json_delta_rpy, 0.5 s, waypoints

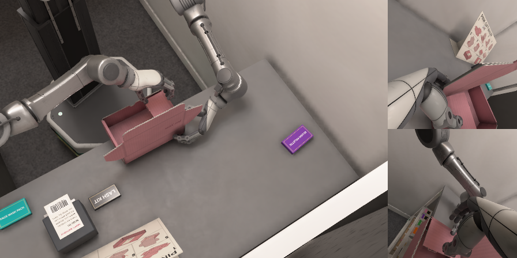R 482 -38 988, 25 1 -97, 44 89 13, 56, tips 13 15 134, 25 87 135, 6 87 136, -11 88 131. L 581 -46 921, -70 -68 -23, -70 58 42, 64, tips 12 -11 134, 25 -90 135, 7 -91 135, -12 -92 131. Base. Camera 951 -451 2170, -23 32 -92, 73 68 5

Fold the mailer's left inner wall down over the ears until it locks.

{"right": {"position": {"x": 5.8, "y": 29.2, "z": -40.4}, "rotation": {"roll": -1.0, "pitch": -2.4, "yaw": 11.8}, "grip": 0.52, "thumb": {"thumb_x": 0.0, "thumb_y": 1.0, "thumb_z": 0.0}, "index": {"index_x": 0.0, "index_y": -1.0, "index_z": 0.0}, "middle": {"middle_x": 0.0, "middle_y": -0.7, "middle_z": 0.0}, "ring": {"ring_x": 0.0, "ring_y": -0.2, "ring_z": 0.0}}, "left": {"position": {"x": -0.2, "y": 0.8, "z": -2.1}, "rotation": {"roll": -0.2, "pitch": -0.3, "yaw": 0.0}, "grip": 0.58, "thumb": {"thumb_x": 1.0, "thumb_y": -4.0, "thumb_z": 0.0}, "index": {"index_x": 0.0, "index_y": -0.2, "index_z": 0.0}, "middle": {"middle_x": -0.1, "middle_y": 0.1, "middle_z": 0.0}, "ring": {"ring_x": 0.0, "ring_y": 0.7, "ring_z": -0.1}}, "base": {"forward": -0.1, "left": 0.0, "turn_left": 0.0}}
